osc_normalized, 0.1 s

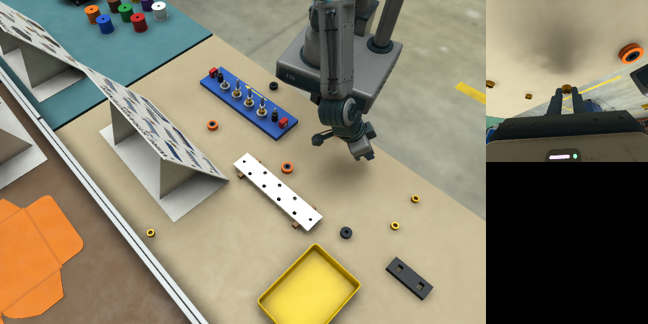R 394 284 62, -33 41 -85, -77 -63 -1, 18. Base. Camera 1035 323 883, -45 -32 -83, -53 85 -4

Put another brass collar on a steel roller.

[-0.007, -0.160, 0.037, 0.005, 0.005, 0.015, 1.00, 0.000, 0.000, 0.000]
